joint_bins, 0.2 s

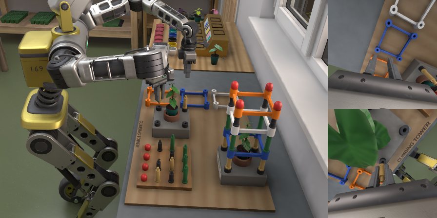R joints 106 26 -110 109 -80 74 -46, 389 -68 125, 0 0 -100, -83 -56 0, 14. L joints 110 15 -123 70 -61 72 -135, 539 101 141, 0 0 -100, 0 -100 0, 30. Torso joints 326. Base. Camera 221 -1229 854, 13 82 -56, 99 -14 3

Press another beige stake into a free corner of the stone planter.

126 127 127 127 126 126 129 0 128 128 128 128 128 128 128 70 128 128 128 128
